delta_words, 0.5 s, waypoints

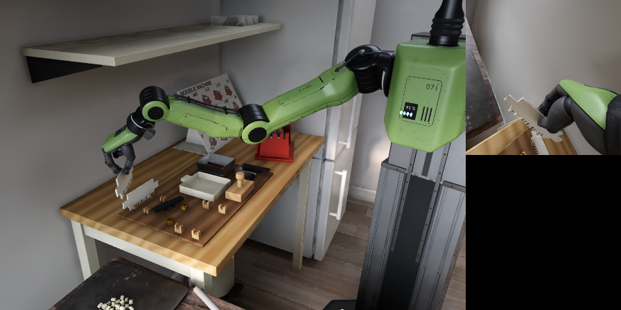R -300 443 877, -1 98 19, -100 -1 -2, 0, tips 14 39 123, 22 52 125, 6 52 125, -10 43 56. Base. Camera 1467, 0 41 91, 100 0 0

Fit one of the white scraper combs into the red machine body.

R left 2 down 2 near 2 tipaway 0 open 1t503526488i498488495m499486493r500499500 B478500499
